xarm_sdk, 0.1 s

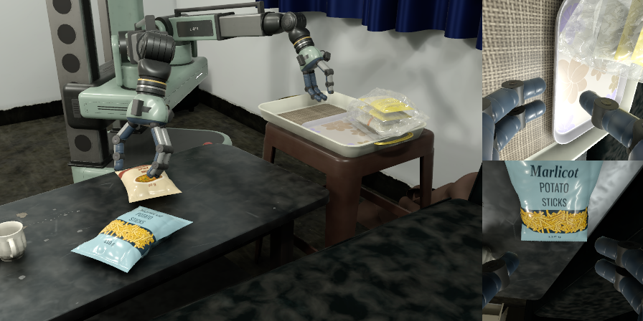R 327 -871 589, -9 -42 -90, 97 -23 2, 70, tips 0 -49 146, 12 37 147, -12 38 147. L 663 -247 582, 46 -45 -77, 54 -54 64, 30, tips 0 24 145, 12 -23 146, -12 -23 146. Camera 739 -1762 1020, -20 89 -40, 98 21 -2
right.set_servo_cartesian([327.3, -871.3, 589.5, 178.9, 25.5, 76.1])
right.set_gripper_position(471)
right.move_thumb(0.0, -49.3, 146.1)
right.move_index(11.5, 37.1, 146.7)
right.move_middle(-11.5, 38.1, 146.9)
left.set_servo_cartesian([663.4, -246.5, 581.7, 140.0, -0.1, 45.3])
left.set_gripper_position(203)
left.move_thumb(0.0, 24.1, 145.3)
left.move_index(11.5, -23.1, 146.4)
left.move_middle(-11.5, -23.1, 146.4)

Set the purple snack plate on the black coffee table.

right.set_servo_cartesian([348.1, -830.6, 596.9, 182.4, 24.6, 88.1])
right.set_gripper_position(347)
right.move_thumb(0.0, -40.3, 146.1)
right.move_index(11.5, 25.1, 146.7)
right.move_middle(-11.5, 26.1, 146.9)
left.set_servo_cartesian([663.4, -246.6, 581.7, 140.0, -0.1, 45.3])
left.set_gripper_position(206)
left.move_thumb(0.0, 24.3, 145.0)
left.move_index(11.5, -23.4, 146.5)
left.move_middle(-11.5, -23.4, 146.5)
